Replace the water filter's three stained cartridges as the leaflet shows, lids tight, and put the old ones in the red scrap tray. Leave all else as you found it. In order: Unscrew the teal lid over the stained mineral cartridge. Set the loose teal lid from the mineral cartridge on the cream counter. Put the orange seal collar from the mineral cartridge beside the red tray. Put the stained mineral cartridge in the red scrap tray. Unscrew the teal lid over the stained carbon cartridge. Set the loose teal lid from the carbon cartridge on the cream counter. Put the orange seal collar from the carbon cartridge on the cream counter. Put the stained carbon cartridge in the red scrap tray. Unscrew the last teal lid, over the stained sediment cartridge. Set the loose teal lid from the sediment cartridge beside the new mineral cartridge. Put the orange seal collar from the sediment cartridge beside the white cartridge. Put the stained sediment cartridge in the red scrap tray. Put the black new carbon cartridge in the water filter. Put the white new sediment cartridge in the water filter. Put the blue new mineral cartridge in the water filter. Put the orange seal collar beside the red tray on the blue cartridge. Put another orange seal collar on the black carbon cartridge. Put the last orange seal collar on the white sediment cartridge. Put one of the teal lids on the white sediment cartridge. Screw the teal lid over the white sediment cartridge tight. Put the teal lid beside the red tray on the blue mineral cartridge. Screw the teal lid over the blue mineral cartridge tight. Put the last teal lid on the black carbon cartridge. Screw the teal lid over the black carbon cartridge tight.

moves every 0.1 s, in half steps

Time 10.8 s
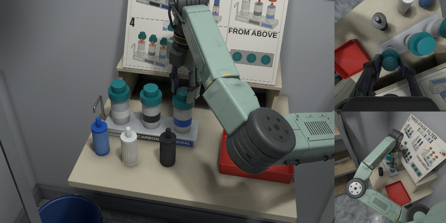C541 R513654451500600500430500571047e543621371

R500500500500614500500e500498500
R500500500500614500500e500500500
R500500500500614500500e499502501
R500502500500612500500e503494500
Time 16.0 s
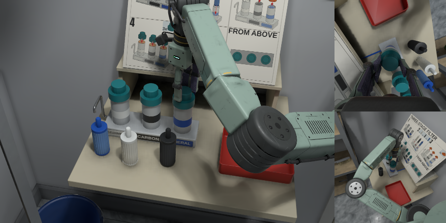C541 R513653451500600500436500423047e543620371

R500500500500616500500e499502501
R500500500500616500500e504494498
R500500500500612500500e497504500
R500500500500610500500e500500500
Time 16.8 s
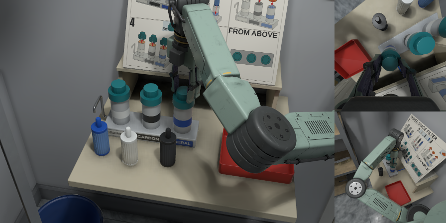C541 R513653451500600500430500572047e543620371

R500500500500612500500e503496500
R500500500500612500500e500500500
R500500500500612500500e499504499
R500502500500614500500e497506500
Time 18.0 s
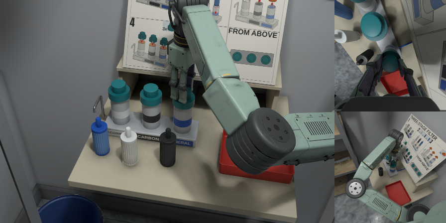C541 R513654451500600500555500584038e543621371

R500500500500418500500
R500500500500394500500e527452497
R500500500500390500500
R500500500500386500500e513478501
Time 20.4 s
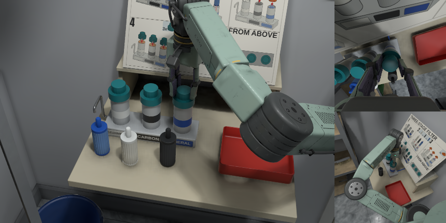C541 R513653451500600500591500458041e548612370

hold
R500496500500502500500
R501494499500518500500
R500496500500550500500
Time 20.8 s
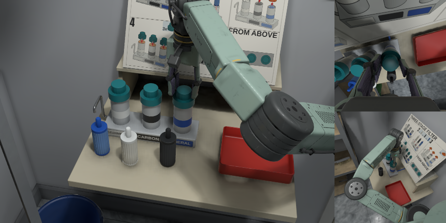C541 R513653451500600500588500453047e548611370

R500500500500582500500e477538501
R500502500500600500500
R500500500500610500500
R500500500499612501500e490516502
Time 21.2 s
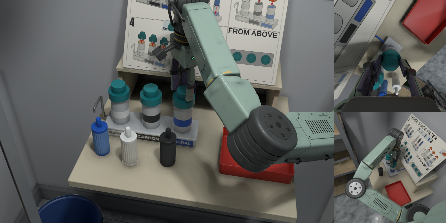C541 R513653451500600500533500406047e543620371

R500500500499614501500e496506502
R499500499500616500500e501498499
R500500500500612500500e504494498
R500500500500610500500e501498499
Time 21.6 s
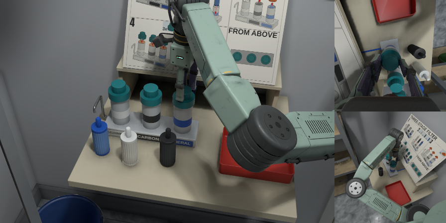C541 R513653451500600500453500412047e543620371

R500500500500614500500e500502500
R500500500500614500500e497506500
R500500500500614500500e503494500
R500500500500612500500e499502501
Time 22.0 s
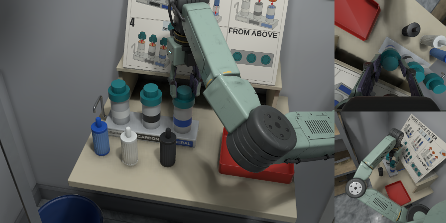C541 R513653451500600500403500476047e543620371

R500500500500614500500e501498499
R500500500500612500500e500500500
R500500500500614500500e501498499
R500502500500612500500e497506500
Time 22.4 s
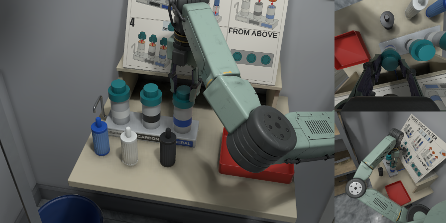C541 R513653451500600500411500546047e543620371

R500500500500614500500e500500500
R500500500500616500500e503494500
R500500500500614500500e500500500
R500500500500612500500e500500500
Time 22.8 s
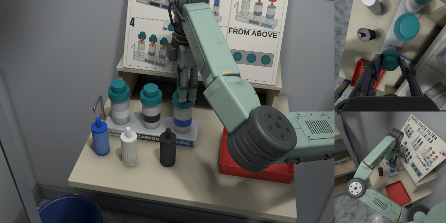C541 R513653451500600500484500599047e543620371

R500502500500612500500e497506500
R500502500500610500500e500500500
R500504500500596500460e501500499
R500502500500560500460
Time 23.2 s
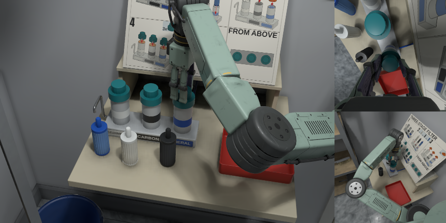C541 R513653451500600500549500587046e543620371

R500500500500522500460
R500500500500502500460
hold
hold
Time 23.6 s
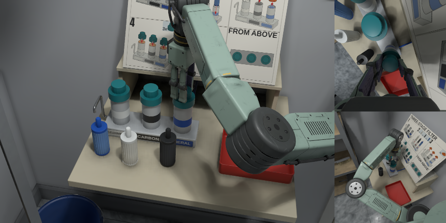C541 R513653451500600500557500582038e543621371

R500500500500500500500
hold
hold
R500500500500460500500
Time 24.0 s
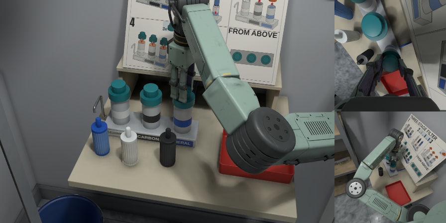C541 R513653451500600500557500582038e543621371

R500500500500420500500
R500500500500400500500e525454496
R500500500500392500500
R500500500500388500500e514476499
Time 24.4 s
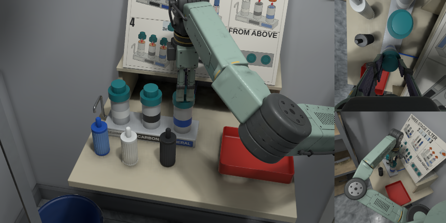C541 R513653451500600500483500598038e548613370

R500500500500388500500e504494501
R500500500500390500500e500502500
R500500500500388500500e497504500
R500500500500388500500e500498500
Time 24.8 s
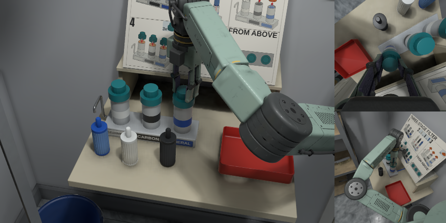C541 R513653451500600500416500555038e548612370

R500500500500390500500e497504500
R500500500500390500500e500500500
R500500500500388500500e500500500
R500500500500386500500e499502501
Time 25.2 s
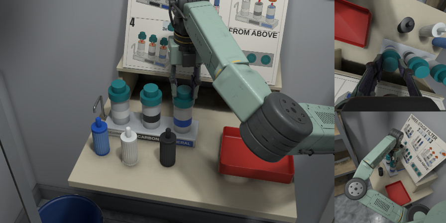C541 R513653451500600500402500478038e548612370

R499500501500386500500e501498501
R499500501500388500500e503496500
R499500501500388500500e504492501
R499500501500386500500e500500500
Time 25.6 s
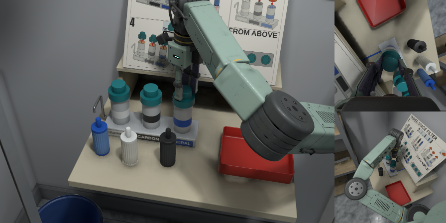C541 R513653451500600500440500420038e548611370

R499500501500386500500e500498500
R499500501500390500500e500500500
R499500501500390500500e497504500
R499498501500388500500e500498500
